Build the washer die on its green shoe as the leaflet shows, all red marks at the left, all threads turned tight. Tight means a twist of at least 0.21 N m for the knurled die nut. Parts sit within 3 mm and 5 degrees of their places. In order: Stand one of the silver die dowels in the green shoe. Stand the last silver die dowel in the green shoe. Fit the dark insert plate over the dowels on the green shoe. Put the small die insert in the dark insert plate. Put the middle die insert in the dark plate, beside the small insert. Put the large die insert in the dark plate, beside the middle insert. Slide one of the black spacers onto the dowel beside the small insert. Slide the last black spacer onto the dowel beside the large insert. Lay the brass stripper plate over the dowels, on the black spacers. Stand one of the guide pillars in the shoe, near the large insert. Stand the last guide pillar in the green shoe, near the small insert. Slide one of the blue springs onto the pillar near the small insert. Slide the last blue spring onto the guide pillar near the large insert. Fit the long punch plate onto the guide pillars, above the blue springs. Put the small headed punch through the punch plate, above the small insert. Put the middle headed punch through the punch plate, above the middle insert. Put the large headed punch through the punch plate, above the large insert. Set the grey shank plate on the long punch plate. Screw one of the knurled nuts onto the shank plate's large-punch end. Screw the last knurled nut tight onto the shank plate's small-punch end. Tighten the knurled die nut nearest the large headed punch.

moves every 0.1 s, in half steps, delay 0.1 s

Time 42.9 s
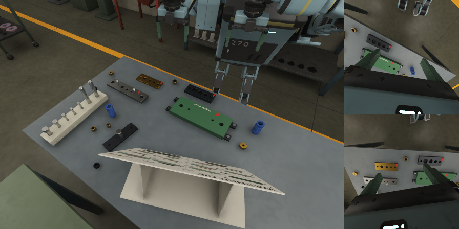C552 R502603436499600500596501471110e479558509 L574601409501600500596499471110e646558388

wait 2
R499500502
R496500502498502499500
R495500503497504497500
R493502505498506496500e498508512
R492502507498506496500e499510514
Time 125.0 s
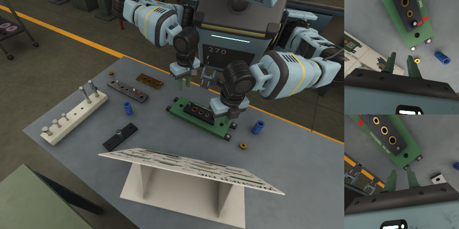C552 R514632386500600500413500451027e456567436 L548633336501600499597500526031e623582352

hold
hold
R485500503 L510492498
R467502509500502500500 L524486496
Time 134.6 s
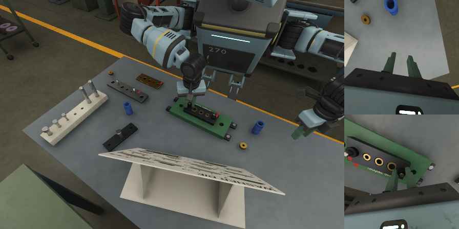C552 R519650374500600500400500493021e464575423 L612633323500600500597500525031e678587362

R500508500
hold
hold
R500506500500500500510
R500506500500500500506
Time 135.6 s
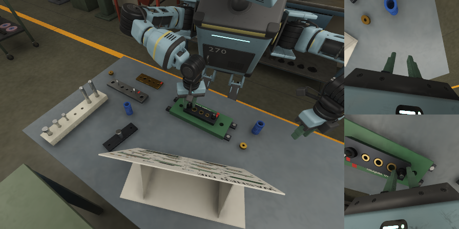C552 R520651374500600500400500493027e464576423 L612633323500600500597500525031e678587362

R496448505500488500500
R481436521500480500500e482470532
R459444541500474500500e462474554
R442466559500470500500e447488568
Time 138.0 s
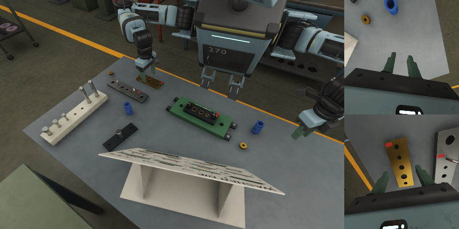C552 R469654430500600500445500416072e438598501 L612633323500600500597500525031e678587362

R501518498502500501500
R498526499
R498528499
R500524500500502500500
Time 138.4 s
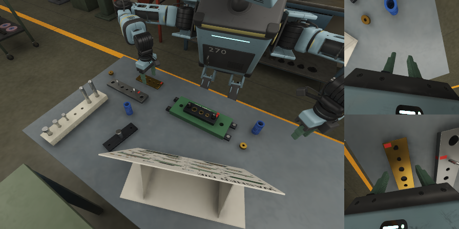C552 R469657430500600500445500416072e437598500 L612633323500600500597500525031e678587362

R500518500
R500512500
hold
R500502500
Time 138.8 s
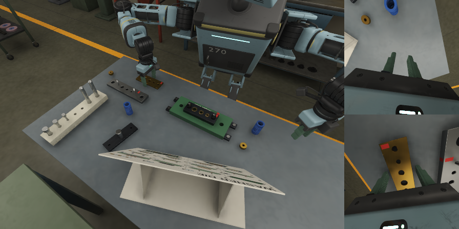C552 R469662430500600500444500417072e437599499 L612633323500600500597500525031e678587362

R500502500500500500460
R500502500500500500460
R500502500500500500460
R500502500500500500460
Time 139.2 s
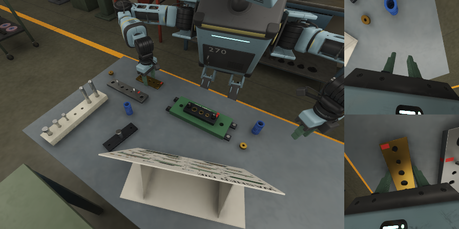C552 R469662430500600500444500417056e437599499 L612633323500600500597500525031e678587362

R500500500500500500490
R501492498500500500490
R507482495500500500490
R535468479
R565460465e493456422
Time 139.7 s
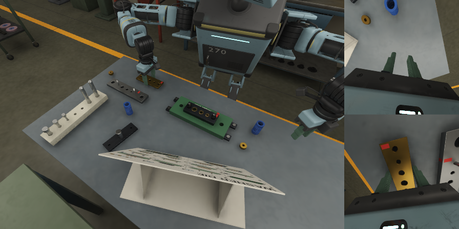C552 R470660429500600500444500417056e437598498 L612633323500600500597499525031e678587362

R583458454e495444398
R590464449e505444383
R593470449e517448377
R590472446e528452379
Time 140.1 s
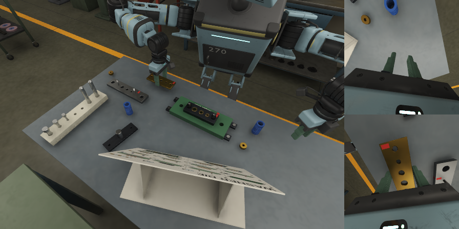C552 R488652418499600500444500417056e436588477 L612633323501600500597499525031e678587362

R586470441e539458382
R583470436e545464390
R576472428e555468398
R573472423e560474404
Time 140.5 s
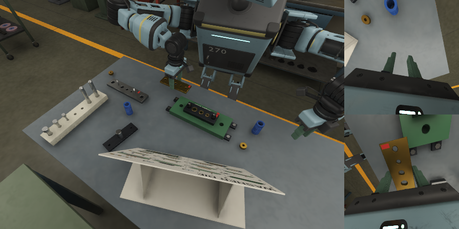C552 R507647405500600501445500417056e444578451 L612633323501600500597499525031e678587362

R567470418e561478415
R562472414e564480424
R557474410e565488429
R553474409e564494436
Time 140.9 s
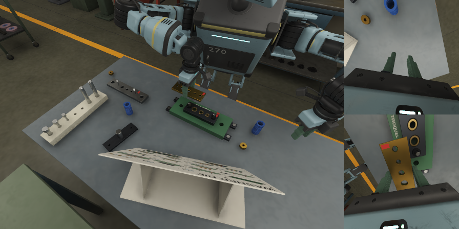C552 R521641386500600501444500417056e457573431 L612633323501600500597499525031e678587362

R548482418e562496445
R542492429
R530504447
R516514467
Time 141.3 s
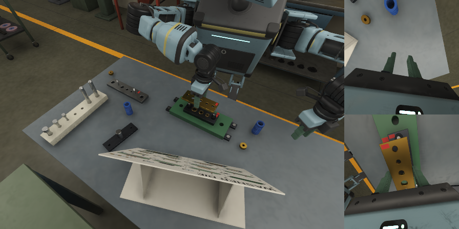C552 R531639369500600501445500417056e471573418 L612633323500600500597500525031e678587362

R505512484
R501508496
hold
R500498500
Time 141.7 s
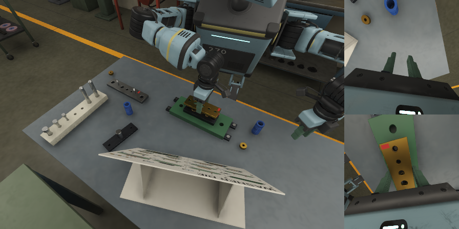C552 R533642366500600500444500417056e475575414 L612633323500600500597500525031e678587362

hold
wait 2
R500500500499498502500
R500502500
R500504500
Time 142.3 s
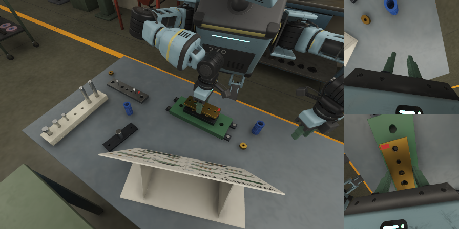C552 R532642365499600500445499417056e475576414 L612633323500600500597500525031e678587362

R500504500
R500504500
R500504500
R499508502
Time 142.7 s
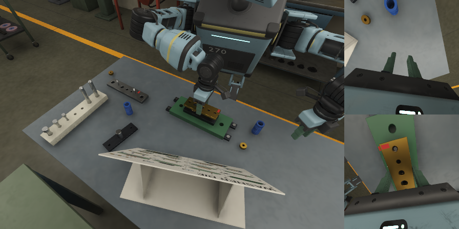C552 R532644365499600500445499416056e475577414 L612633323500600500597500525031e678587362

R500512500
R500516500
R500510500
hold
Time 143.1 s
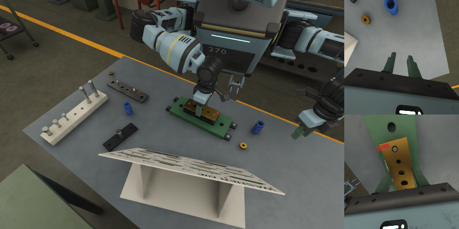C552 R532648366499600500445499416056e475578413 L612633323500600500597500525031e678587362

R500500500
hold
hold
R500504500500500500510
R500504500500500500505
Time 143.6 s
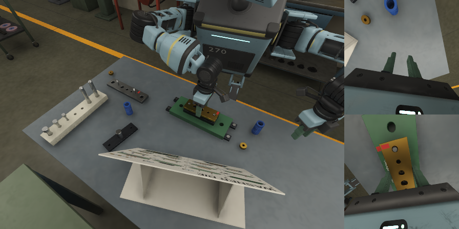C552 R532648366499600500445499416056e475579413 L612633323500600500597500525031e678587362

hold
hold
R500496500
R500488500
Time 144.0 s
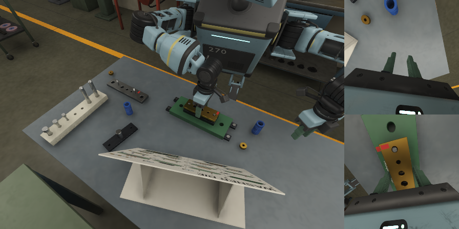C552 R532648365499600500445499416061e475579413 L612633323500600500597500525031e678587362

R490474502
R472456506
R447450511e463472537
R422460520e447478550
